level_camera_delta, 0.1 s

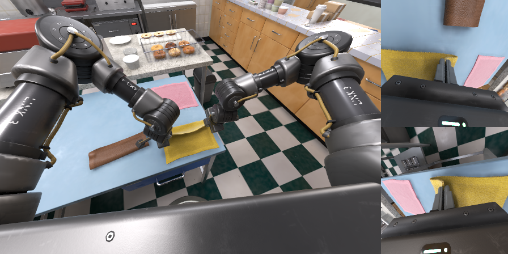R 94 534 403, -14 89 43, 28 45 -85, 3. L -137 534 326, -15 89 42, -29 -45 85, 2. Base. Head -6 54. Camera 1423, 0 81 58, 100 0 0

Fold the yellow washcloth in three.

R503515492504500501497 L503515492504500501498 B500500500
